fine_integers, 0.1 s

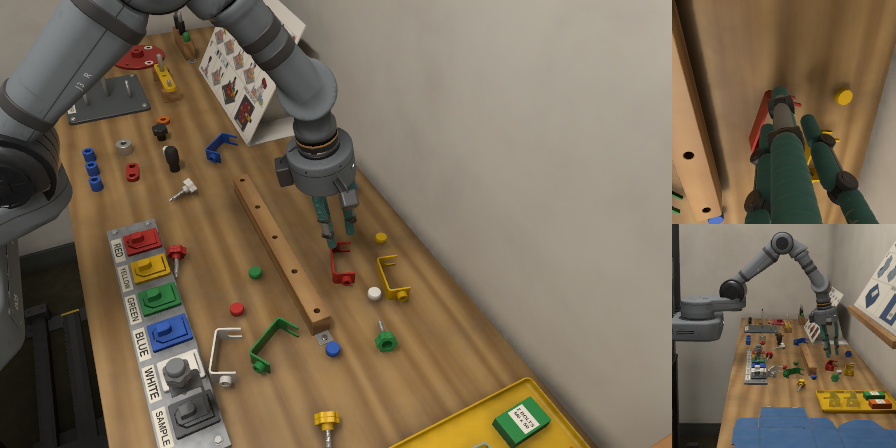R 630 16 62, 20 1 -98, 73 66 16, 33. Base. Camera 318 -529 672, 36 63 -69, 89 -46 4
62955,1580,6200,12157,26992,1428,3269,0,0,0

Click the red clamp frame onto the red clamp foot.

62354,762,6585,17808,24479,2829,5005,0,0,0
